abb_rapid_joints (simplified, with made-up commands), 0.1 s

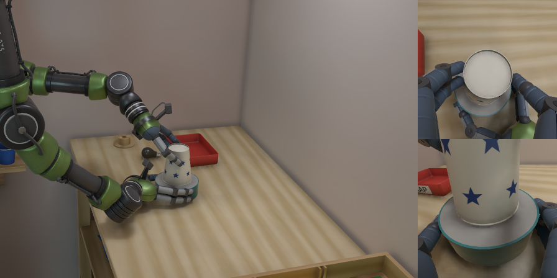R joints -1 0 50 106 -57 -33, 545 -87 25, 94 27 -22, 27 -96 0, 112, tips 0 -64 145, 12 66 147, -12 65 146. L joints -28 3 85 48 -51 62, 553 -86 118, 65 -25 -72, -35 -94 2, 62, tips 0 40 145, 12 -37 146, -12 -40 147. Torso joints 738. Base. Camera -68 -1469 835, 42 81 -40, 90 -44 6
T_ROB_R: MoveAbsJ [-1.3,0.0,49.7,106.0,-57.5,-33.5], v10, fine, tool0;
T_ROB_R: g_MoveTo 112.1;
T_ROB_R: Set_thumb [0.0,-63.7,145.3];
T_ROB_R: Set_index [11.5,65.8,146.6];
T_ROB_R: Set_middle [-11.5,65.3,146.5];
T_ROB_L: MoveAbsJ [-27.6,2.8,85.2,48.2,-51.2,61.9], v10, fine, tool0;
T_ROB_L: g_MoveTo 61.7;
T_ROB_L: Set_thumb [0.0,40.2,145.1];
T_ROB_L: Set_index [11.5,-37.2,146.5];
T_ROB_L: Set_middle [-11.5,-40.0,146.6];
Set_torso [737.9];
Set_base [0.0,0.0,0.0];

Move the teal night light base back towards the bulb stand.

T_ROB_R: MoveAbsJ [-1.3,0.1,49.5,106.0,-57.5,-33.5], v20, fine, tool0;
T_ROB_R: g_MoveTo 97.4;
T_ROB_R: Set_thumb [0.0,-26.8,145.5];
T_ROB_R: Set_index [11.5,36.5,148.8];
T_ROB_R: Set_middle [-11.5,36.3,149.5];
T_ROB_L: g_MoveTo 69.5;
T_ROB_L: Set_thumb [0.0,43.6,145.0];
T_ROB_L: Set_index [11.5,-42.8,146.5];
T_ROB_L: Set_middle [-11.5,-43.1,146.5];
Set_base [-0.1,0.0,0.0];
